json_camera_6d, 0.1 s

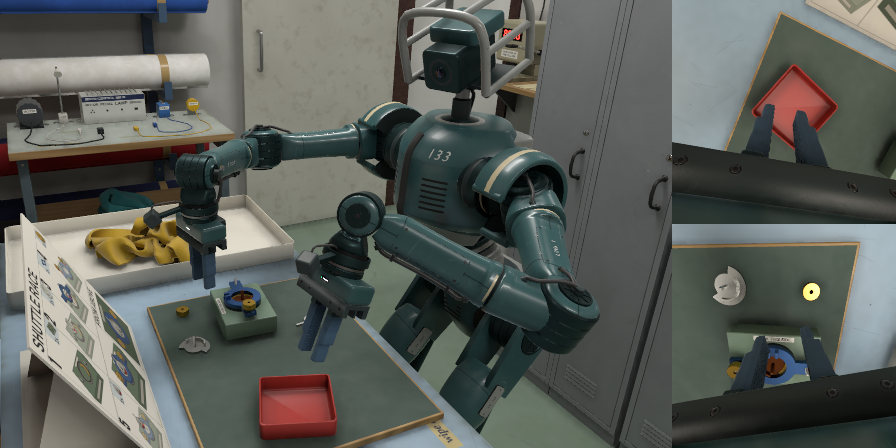R -250 101 1152, -2 93 38, -62 -31 72, 36. L -33 180 883, -33 93 16, -60 -34 73, 22. Base. Camera 659, 3 -92 -39
{"right": {"position": [-0.250, 0.101, 1.152], "rotation": [-0.783, 0.218, -0.583, -0.622, -0.310, 0.719], "gripper": 0.036}, "left": {"position": [-0.033, 0.180, 0.883], "rotation": [-0.729, -0.148, -0.668, -0.599, -0.336, 0.727], "gripper": 0.022}, "base": [0.000, 0.000, 0.000]}

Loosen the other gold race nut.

{"right": {"position": [-0.228, 0.105, 1.145], "rotation": [-0.966, 0.077, -0.247, -0.258, -0.374, 0.891], "gripper": 0.036}, "left": {"position": [-0.033, 0.180, 0.883], "rotation": [-0.729, -0.148, -0.668, -0.599, -0.336, 0.727], "gripper": 0.022}, "base": [0.000, 0.000, 0.000]}
